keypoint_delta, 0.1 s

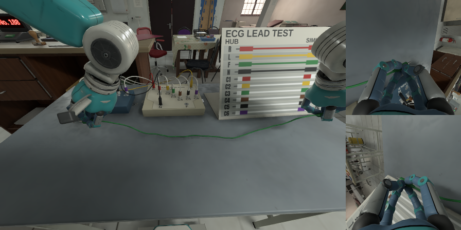R 438 213 254, 60 79 10, -67 44 60, 2, tips 0 -3 120, 13 0 121, 0 12 121, -5 0 122. L -227 212 228, -61 79 4, -62 -44 -65, 4, tips 0 5 123, 13 0 122, 0 -12 121, -4 0 121. Base. Head -2 41. Camera 1149, 0 66 75, 100 0 0

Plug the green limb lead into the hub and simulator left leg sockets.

R490485506495504502501500497t500516488i474500481m500475481r527500476 L496486507507507502502502497t500479484i473500481m500526481r526500478 B500500500 E500500
